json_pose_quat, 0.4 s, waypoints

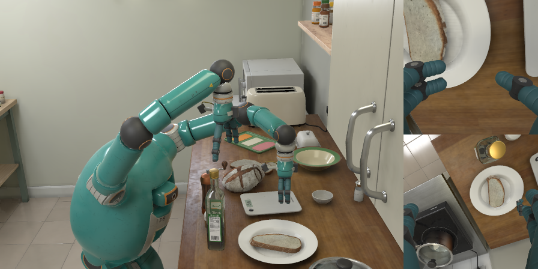R 451 -141 1302, 0 0 -100, 0 100 0, 126, tips 0 -75 146, 12 74 147, -12 74 147. L 584 94 1027, 5 -11 -99, -18 98 -12, 56, tips 0 37 136, 12 -35 135, -12 -36 135. Base. Camera 957 -1398 1867, -39 85 -36, 91 40 -4
{"right": {"position": [0.451, -0.141, 1.302], "rotation": [0.001, 0.000, 1.000, 0.001], "gripper": 0.126, "thumb": [0.000, -0.075, 0.146], "index": [0.012, 0.074, 0.147], "middle": [-0.012, 0.074, 0.147]}, "left": {"position": [0.584, 0.094, 1.027], "rotation": [0.019, -0.093, 0.994, -0.057], "gripper": 0.056, "thumb": [0.000, 0.037, 0.136], "index": [0.012, -0.035, 0.135], "middle": [-0.012, -0.036, 0.135]}, "base": [0.000, 0.000, 0.000]}

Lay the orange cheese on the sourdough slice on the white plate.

{"right": {"rotation": [0.000, 0.000, 1.000, 0.000]}, "left": {"position": [0.584, 0.198, 1.029], "rotation": [0.025, -0.117, 0.992, -0.035], "gripper": 0.051, "thumb": [0.000, 0.036, 0.135], "index": [0.012, -0.034, 0.134], "middle": [-0.012, -0.034, 0.135]}}
